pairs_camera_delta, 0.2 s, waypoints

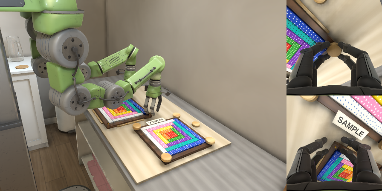R 50 79 1109, -6 90 43, -47 35 -81, 34, tips 19 -25 147, 18 25 147, -18 25 147, -18 -25 147. L -84 -18 1293, -5 91 42, 25 -39 88, 19, tips 19 17 145, 18 -18 145, -18 -17 145, -18 17 145. Base. Camera 594, 5 -91 -42

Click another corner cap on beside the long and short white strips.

R: position x=-1 y=+10 z=+6 rotation rx=-0.1 ry=+0.2 rz=-0.3 grip=+1 thumb thumb_x=+0 thumb_y=+1 thumb_z=+0 index index_x=+0 index_y=-1 index_z=+0 middle middle_x=+0 middle_y=+0 middle_z=+0 ring ring_x=+0 ring_y=+0 ring_z=+0 | L: position x=-1 y=+0 z=+1 rotation rx=+0.0 ry=+0.1 rz=-0.1 grip=-14 thumb thumb_x=-1 thumb_y=-7 thumb_z=-3 index index_x=+3 index_y=+10 index_z=-4 middle middle_x=+3 middle_y=+11 middle_z=-4 ring ring_x=+3 ring_y=-11 ring_z=-4 | base forward=+0 left=+0 turn_left=+0.0
